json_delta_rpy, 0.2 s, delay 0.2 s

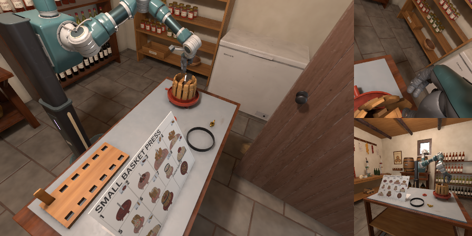R 452 -483 1003, 0 -4 -100, 84 54 -2, 27, tips 15 26 124, 23 68 125, 7 68 125, -10 41 62, -22 40 55. Base. Camera -419 -841 1549, 64 27 -72, 46 -88 8

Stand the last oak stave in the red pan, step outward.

{"arm": {"position": {"x": -55.0, "y": 6.5, "z": -1.4}, "rotation": {"roll": 0.4, "pitch": 0.1, "yaw": 3.5}, "grip": 0.29, "little": {"little_x": 0.7, "little_y": 0.1, "little_z": 1.7}}}
